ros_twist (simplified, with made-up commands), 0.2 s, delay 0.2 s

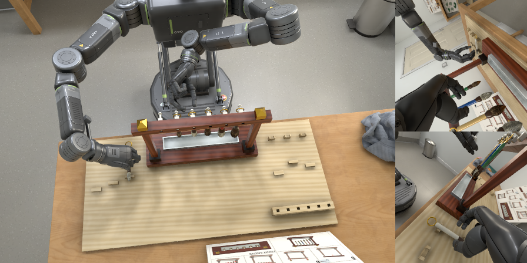R 631 -278 68, -1 0 -100, 2 100 0, 31, tips 15 24 124, 24 70 125, 6 70 125, -10 40 66, -21 39 60. L 512 -40 200, 93 30 -22, -31 95 -2, 24, tips 15 -27 125, 24 -66 126, 6 -66 125, -10 -40 66, -21 -39 59. Base. Camera 1009 -52 1090, -41 3 -91, 11 99 -2

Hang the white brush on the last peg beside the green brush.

right_twist: {linear: {x: 0.000, y: 0.000, z: 0.000}, angular: {x: 0.00, y: 0.00, z: 0.00}}
right_gripper: {position: 0.031}
right_thumb: {thumb_x: 0.000, thumb_y: 0.000, thumb_z: 0.000}
right_index: {index_x: 0.000, index_y: 0.000, index_z: 0.000}
right_middle: {middle_x: 0.000, middle_y: 0.000, middle_z: 0.000}
right_ring: {ring_x: 0.000, ring_y: 0.000, ring_z: 0.000}
right_little: {little_x: 0.000, little_y: 0.000, little_z: 0.000}
left_twist: {linear: {x: -0.014, y: 0.230, z: -0.005}, angular: {x: -0.55, y: 0.60, z: 0.62}}
left_gripper: {position: 0.024}
left_thumb: {thumb_x: 0.000, thumb_y: 0.000, thumb_z: 0.000}
left_index: {index_x: 0.000, index_y: 0.000, index_z: 0.000}
left_middle: {middle_x: 0.000, middle_y: 0.000, middle_z: 0.000}
left_ring: {ring_x: 0.000, ring_y: 0.000, ring_z: 0.000}
left_little: {little_x: 0.000, little_y: 0.000, little_z: 0.000}
cmd_vel: {linear: {x: 0.000, y: 0.000}, angular: {z: 0.00}}
